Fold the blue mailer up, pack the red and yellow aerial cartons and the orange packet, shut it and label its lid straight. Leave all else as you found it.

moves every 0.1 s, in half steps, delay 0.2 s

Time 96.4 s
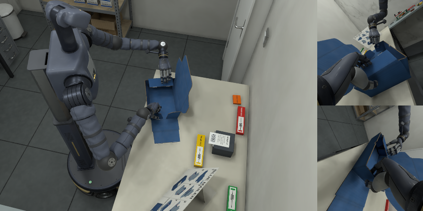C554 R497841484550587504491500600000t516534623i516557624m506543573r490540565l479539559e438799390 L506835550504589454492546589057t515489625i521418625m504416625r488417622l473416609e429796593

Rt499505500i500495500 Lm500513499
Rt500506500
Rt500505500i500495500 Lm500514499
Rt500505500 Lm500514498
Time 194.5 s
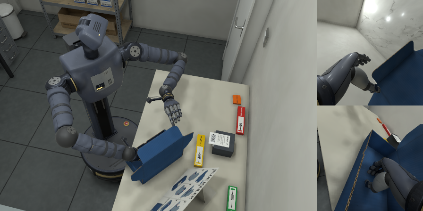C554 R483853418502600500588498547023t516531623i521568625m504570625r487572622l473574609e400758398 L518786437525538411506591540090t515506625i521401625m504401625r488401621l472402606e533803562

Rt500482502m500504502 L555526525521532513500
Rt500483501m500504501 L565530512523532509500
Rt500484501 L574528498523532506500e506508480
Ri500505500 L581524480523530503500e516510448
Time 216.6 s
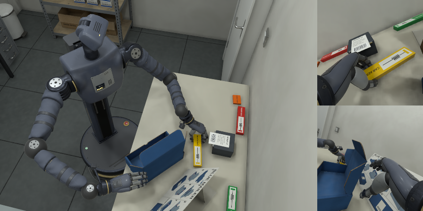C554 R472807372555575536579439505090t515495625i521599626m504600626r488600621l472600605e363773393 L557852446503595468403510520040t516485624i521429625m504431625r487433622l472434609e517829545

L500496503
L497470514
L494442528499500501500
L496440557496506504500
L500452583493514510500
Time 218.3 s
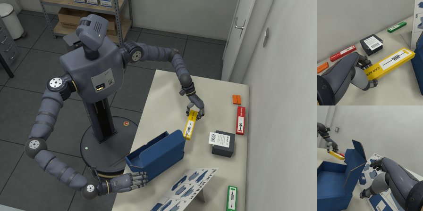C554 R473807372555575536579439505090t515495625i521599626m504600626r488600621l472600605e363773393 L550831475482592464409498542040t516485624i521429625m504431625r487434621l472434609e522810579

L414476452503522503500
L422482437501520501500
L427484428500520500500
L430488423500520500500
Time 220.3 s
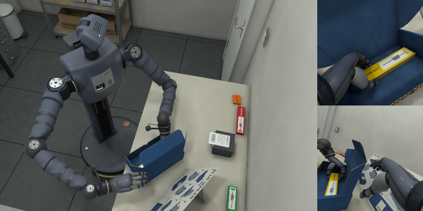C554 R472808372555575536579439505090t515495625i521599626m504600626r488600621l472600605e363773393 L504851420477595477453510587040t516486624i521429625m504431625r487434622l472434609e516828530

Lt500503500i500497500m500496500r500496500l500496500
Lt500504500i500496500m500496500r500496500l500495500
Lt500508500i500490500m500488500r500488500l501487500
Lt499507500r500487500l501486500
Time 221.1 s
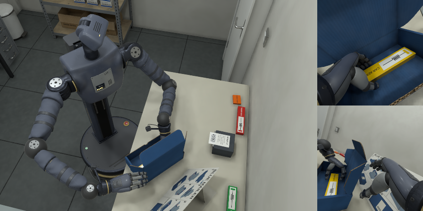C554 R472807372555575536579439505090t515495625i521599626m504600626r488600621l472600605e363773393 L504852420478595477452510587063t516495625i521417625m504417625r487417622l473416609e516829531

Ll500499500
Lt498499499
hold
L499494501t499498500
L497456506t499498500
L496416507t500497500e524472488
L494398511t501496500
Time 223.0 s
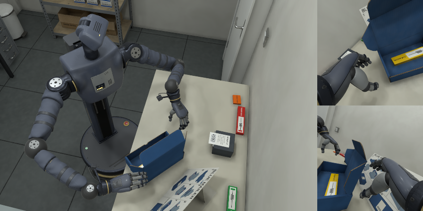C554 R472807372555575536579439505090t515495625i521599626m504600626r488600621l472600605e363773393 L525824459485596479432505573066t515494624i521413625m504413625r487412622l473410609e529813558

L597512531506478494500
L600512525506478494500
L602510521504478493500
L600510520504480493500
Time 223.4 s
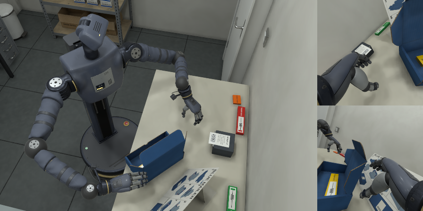C554 R472807373555575536579439505090t515495625i521599626m504600626r488600621l472600605e363773393 L546826467491598480421505561066t515494624i521413625m504413625r487412622l473410609e530806568

L600510520504480493500
L602510521504482493500
L600510523506482494500
L600510523506482494500
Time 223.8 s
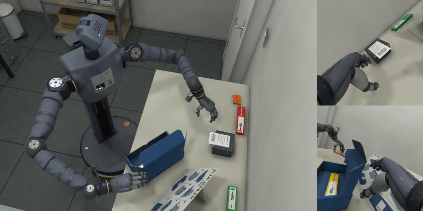C554 R472807373555575536579439505090t515495625i521599626m504600626r488600621l472600605e363773393 L569828472498598483413507548066t515494624i521413625m504413625r487412622l473410609e531804569

L599512524504482493500
L597516525503484494500
L599516527504484496500
L597520525504484496500
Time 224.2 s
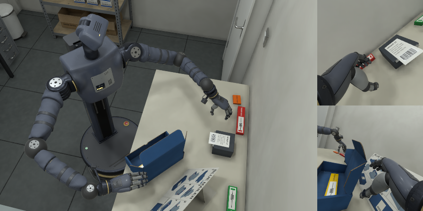C554 R472807372555575536579439505090t515495625i521599626m504600626r488600621l472600605e363773393 L591830477503599486407508537066t515494624i521413625m504413625r487412622l473410609e532804564

L599522524501486496500
L597524523500486497500
L590524521500488497500
L555516514500492497500
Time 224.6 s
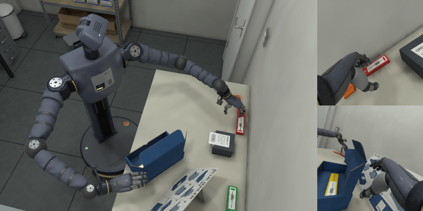C554 R472807372555575536579439505090t515495625i521599626m504600626r488600621l472600605e363773393 L613835483506599489404509527066t515494624i521413625m504413625r487412622l473410609e534804557

hold
hold
L499498499
hold
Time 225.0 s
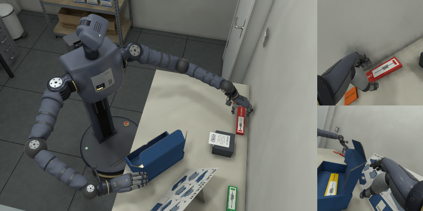C554 R473808372555575536579439505090t515495625i521599626m504600626r488600621l472600605e363773393 L623838485507599489403510522066t515494624i521413625m504413625r487412622l473410609e535803549

hold
hold
hold
L499498499
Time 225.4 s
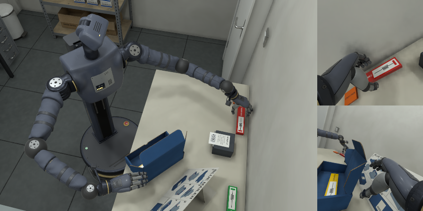C554 R472807372555575536579439505090t515495625i521599626m504600626r488600621l472600605e363773393 L623838485508599489403510522066t515494624i521413625m504413625r487412622l473410609e535803549

hold
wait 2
L513534496
L524568490
L519574490
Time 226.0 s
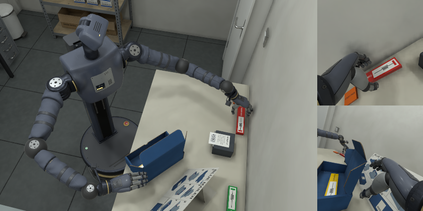C554 R472807373555575536579439505090t515495625i521599626m504600626r488600621l472600605e363773393 L623838485508599489403510522066t515494624i521413625m504413625r487412622l473410609e535803549

L510558499
L507542502t500494501i500505500m500505500r500505500l500504500
hold
L507508502t500494500i500505500m500506500r500505500l500504500
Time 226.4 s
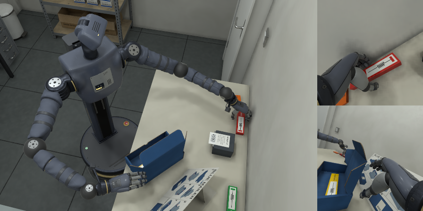C554 R471807373556575536579439505090t515495625i521599626m504600626r488600621l472600605e363773393 L625850484509599489403511522064t515494624i521413625m504417626r487412622l473410609e534806544

Li500505500m500506500r500505500l500504500
Lt500496500i500505500m500506500r500505500l500504500
Lt500496500i500505500m500506500r500505500l500504500
Lt500496500i500505500m500506500r500505500l500504500
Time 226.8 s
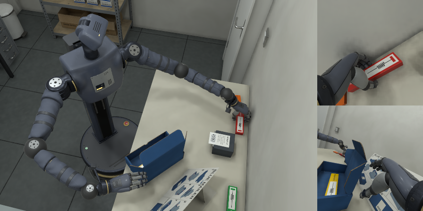C554 R472807372556575536579439505090t515495625i521599626m504600626r488600621l472600605e363773393 L626852484509599489403511522049t515488624i521420625m504426626r487419622l473417609e534806543

Lt500501500i500505500m500501500r500505500l500504500
Lt500501500i500505500m500500499r500506500l500504500
Li500505500r500506500l500504500
Li500505500r500506500l500504500
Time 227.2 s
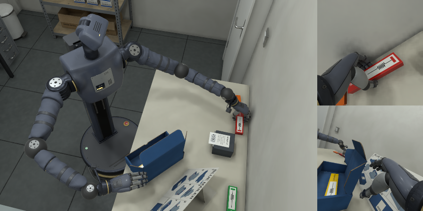C554 R472807372555575536579439505090t515495625i521599626m504600626r488600621l472600605e363773393 L626852484508599489403510522044t515487625i521427625m504429626r487426622l473423609e534806542

Lt500498500i500501500r500506500l500505500
Lt500493499i500502499m500502499l500507500
Lt500488499i500504499m500503499r500502499
Lt500485499i500505499r500503499
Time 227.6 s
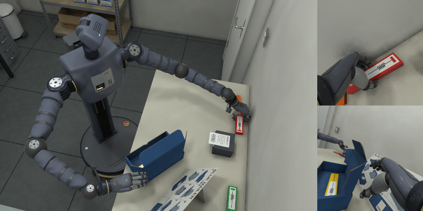C554 R472807372555575536579439505090t515495625i521599626m504600626r488600621l472600605e363773393 L626852484508599489403510522043t515488624i521430626m504429625r487432622l473428609e534806542

L500500500
Li500506499m500504500r501502499
Lt500487498
hold
hold
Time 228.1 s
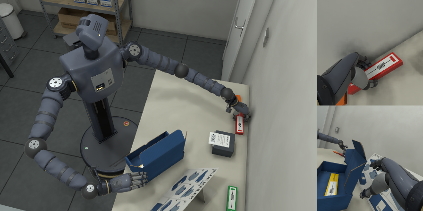C554 R472807373555575536579439505090t515495625i521599626m504600626r488600621l472600605e363773393 L626852484508599489403510522040t516486625i521430625m504431625r487431622l473432609e534806543

hold
L490466504
L476432510e505486551
L455416516499508499500
L432420516499516499500
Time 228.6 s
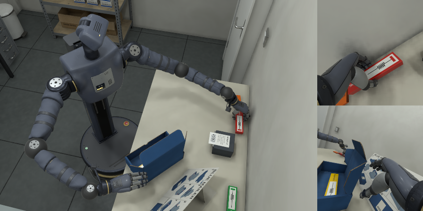C554 R473808372555575536579439505090t515495625i521599626m504600626r488600621l472600605e363773393 L625848484508599489403510522040t516486624i521430625m504431626r488431622l473432609e534806544

L416428509499522501500
L407438502497526503500
L401450493496526504500
L398458484494524506500
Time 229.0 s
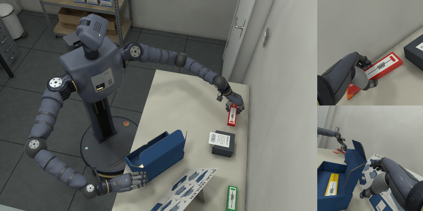C554 R472807373555575536579439505090t515495625i521599626m504600626r488600621l472600605e363773393 L609832487507599487406511533040t516486624i521430625m504431626r488431622l473432609e534802561

L396466479496520507500
L396472476497518506500
L394478472497516506500t498487498m501504498r500501500e497484520
L393484470498514507500
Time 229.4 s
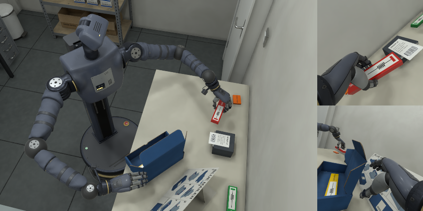C554 R472807373555575536579439505090t515495625i521599626m504600626r488600621l472600605e363773393 L587823483502599484413510548040t516486624i521430625m504431626r488431622l473432609e532798573

L392488469500512506500
L393492467501512504500
L396492465503512503500
L396496462503512503500
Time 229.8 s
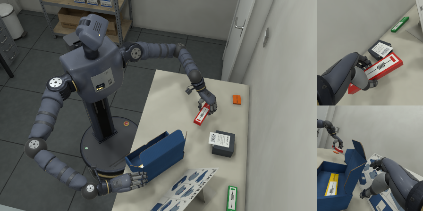C554 R472807373555575536579439505090t515495625i521599626m504600626r488600621l472600605e363773393 L564820477497599483417507556040t515486624i521430625m504431625r488431622l473432609e531796576

L396498459504512501500
L396500456504514501500
L397502452506514500500
L402502448504512499500
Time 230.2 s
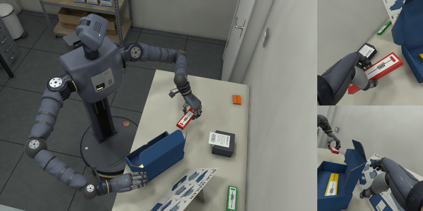C554 R472807373555575536579439505090t515495625i521599626m504600626r488600621l472600605e363773393 L541820468495599486423505563040t515486624i521430625m504431625r488431622l473432609e532803567

L406504441504514499500
L410506436504514499500
L415508429503514497500
L420510424500514497500
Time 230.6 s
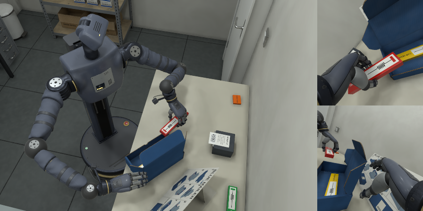C554 R472807373555575536579439505090t515495625i521599626m504600626r488600621l472600605e363773393 L520821456495599490430503571040t515486624i521430625m504431625r488431622l473432609e531811548

L426510416497514497500
L435512410497512497500e472506408
L443512407496512496500
L452514407494512497500
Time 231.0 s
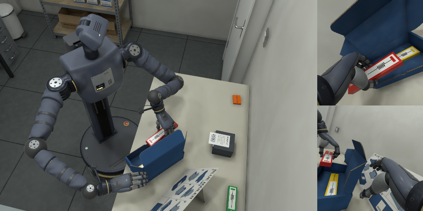C554 R472807372555575536579439505090t515495625i521599626m504600626r488600621l472600605e363773393 L505822441496599491436505577040t515486624i521430625m504431625r488431622l473432609e526816526

L462526415494510497500
L474544428494508497500
L492568452
L506586475
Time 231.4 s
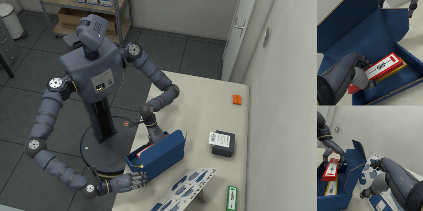C554 R472808372555575536579439505090t515495625i521599626m504600626r488600621l472600605e363773393 L493828419498599488444509582040t515486624i521430625m504431625r488431622l473432609e519816510

L510580490e491524525
L507558499t500490499i500504499m500503499l501501500e495516521
L503530500t500497500i500501500m500501500r500501500e498510513
L501510501t500501500i500499500m500499500r500499500l500499500
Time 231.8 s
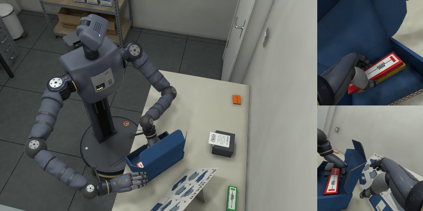C554 R472807372555575536579439505090t515495625i521599626m504600626r488600621l472600605e363773393 L494843414498599487445510583040t515486624i521430625m504431625r488431622l473432609e515821510

Lt500502500i500498500m500498500r500497500l499497500
L501500501t500503500i500497500m500496500r500496500l499496500
Lt500504500i500496500m500496500r500495500l500495500
Lt500507500i500488500m500488500r500487500l501486500
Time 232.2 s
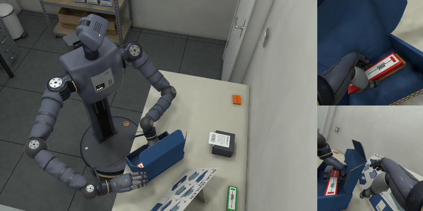C554 R472808372555575536579439505090t515495625i521599626m504600626r488600621l472600605e363773393 L494846414498599487445510583045t516488625i521428625m504429625r488429622l473430609e514822512

Lt499502500
hold
Lt500498500l499495499
Lm500499500
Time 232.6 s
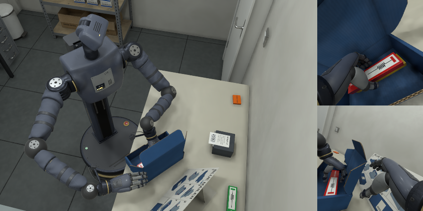C554 R472807372555575536579439505090t515495625i521599626m504600626r488600621l472600605e363773393 L494846414498599487445510583061t515493625i521417626m504417625r488416622l473417610e514822512

Lt500499500l499498500
hold
hold
L498454507
L498412516
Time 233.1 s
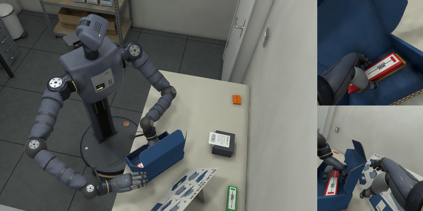C554 R472807372555575536579439505090t515495625i521599626m504600626r488600621l472600605e363773393 L494846414498599487445510583060t515491625i521416626m504416625r488415622l472413609e514822512

L502402525
L508420540499498501500t500504500i500495500m500495500r500495500l501499500
L525446563497496503500t500507500i500493500m500493500r500493500l501497499e535484539
L540470581499496504500t500506500
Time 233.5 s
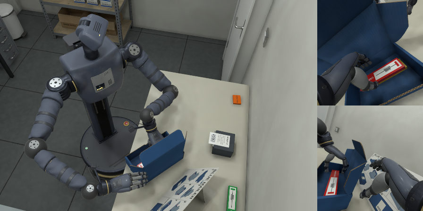C554 R472807372556575536579439505090t515495625i521599626m504600626r488600621l472600605e363773393 L494830418498599486445510583061t515491625i521416626m504416625r488415622l472413609e517818510

L550484591499496504500l500497499
L554490593499494504500
L558496589499492504500
L561500583501490504500
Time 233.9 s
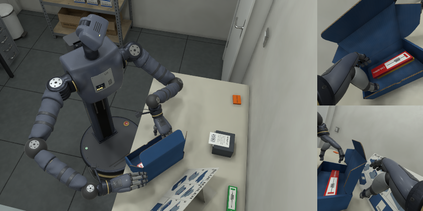C554 R473807373555575536579439505090t515495625i521599626m504600626r488600621l472600605e363773393 L503823435496599484441511580073t515498625i521409626m504409625r488409622l473409608e524816523

L568504579503488503500e524472602
L574508576504488501500
L578512572506488500500
L580514568506486500500
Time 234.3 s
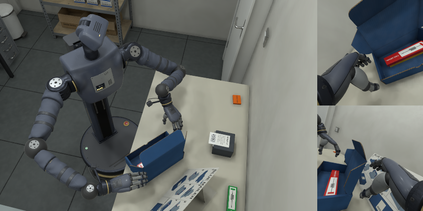C554 R472807372556575536579439505090t515495625i521599626m504600626r488600621l472600605e363773393 L515823451495599484436509576074t515498625i521409626m504409625r488409622l473409608e530813546

L583516565506486500500
L584518561506484500500
L587518555506484500500
L588520554506484500500
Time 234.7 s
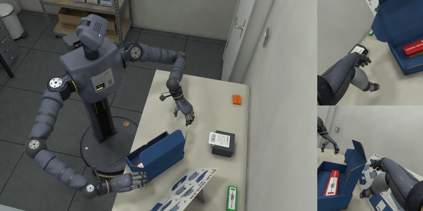C554 R472807372555575536579439505090t515495625i521599626m504600626r488600621l472600605e363773393 L535827468496599488428506569074t515498625i521409626m504409625r488409622l473409608e531804566

L588520554506484500500
L590518552504482501500
L591516551504482501500
L591516551504482501500
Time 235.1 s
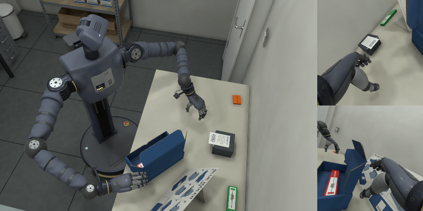C554 R472807372555575536579439505090t515495625i521599626m504600626r488600621l472600605e363773393 L554831480497600491420503559074t515498625i521409626m504409625r488409622l473409608e531795579

L593514552506482500500
L593512552506482500500
L590512552504480501500
L591510554503480500500
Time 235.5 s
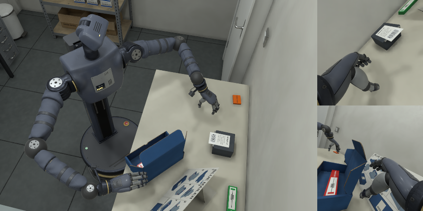C554 R472807372555575536579439505090t515495625i521599626m504600626r488600621l472600605e363773393 L574834492496600494412500548074t515498625i521409626m504409625r488409622l473409608e530788584

L590508555503482500500
L590508555503482500500
L590508555504480499500e506508483
L587508555504480499500
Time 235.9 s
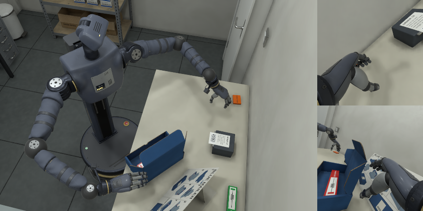C554 R472807373555575536579439505090t515495625i521599626m504600626r488600621l472600605e363773393 L594836504496600496406497535074t515498625i521409626m504409625r488409622l473409608e530788584

L587508558504480496500
L585510556504480496500
L587510558504480493500
L580510553504480493500
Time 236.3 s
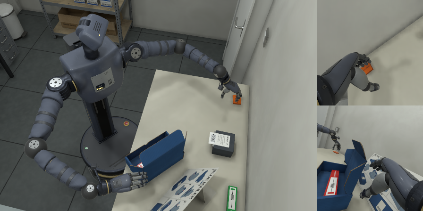C554 R472807372555575536579439505090t515495625i521599626m504600626r488600621l472600605e363773393 L613838516497600498402498521074t515498625i521409626m504409625r488408622l473409608e532790579

L549506533
L517502509
hold
hold
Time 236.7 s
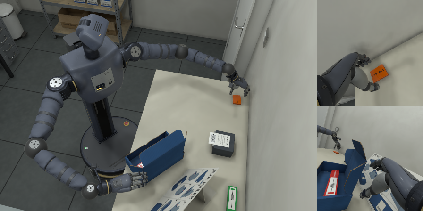C554 R473808372555575536579439505090t515495625i521599626m504600626r488600621l472600605e363773393 L627840526500600500401500510074t515498625i521409626m504409625r488408622l473409608e534794571

hold
L500500500
L501518499500498500500
L506550497500496500500
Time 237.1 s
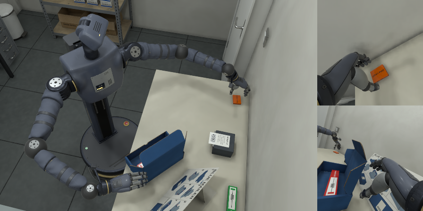C554 R472807372555575536579439505090t515495625i521599626m504600626r488600621l472600605e363773393 L627840525500600500401500510074t515498625i521409626m504409625r488408622l473409608e534794571

L506568494500496500500
L503560497
L500538500
hold
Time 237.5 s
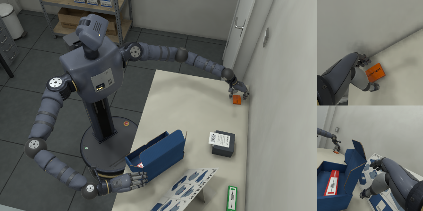C554 R472808372555575536579439505090t515495625i521599626m504600626r488600621l472600605e363773393 L628850525500600500400500508074t515498625i521409626m504409625r488408622l473409608e534798568

L499502501
Lt500496500i500504500m500505500r500503500l499506501
Lr500504500l499508501
Li500504500m500505500l500507501
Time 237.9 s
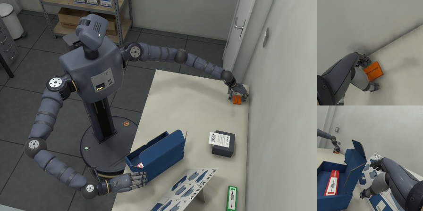C554 R472807373556575536579439505090t515495625i521599626m504600626r488600621l472600605e363773393 L628853525501600500400501508074t515498625i521409626m504409625r488409622l473409608e533800567

Lt500495500i500505500m500505500r500504500l500505500
Lm500505500r500504500l500505500
Lt500495500i500505500m500505500r500504500l500504500
Lt500495500i500505500m500505500r500505500l500505500
